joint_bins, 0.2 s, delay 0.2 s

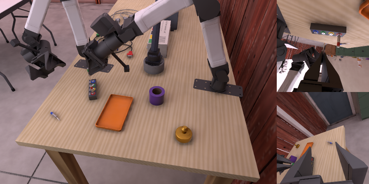R joints -59 3 141 59 18 94, 311 -377 127, 76 59 -28, 45 -78 -44, 75. L joints 73 21 100 6 93 1, 221 -202 98, 29 -75 -59, 94 34 2, 7. Camera 759 202 585, -68 -26 -69, -32 95 -4

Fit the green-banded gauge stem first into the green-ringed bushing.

128 128 128 128 128 128 255 128 130 130 124 128 128 0
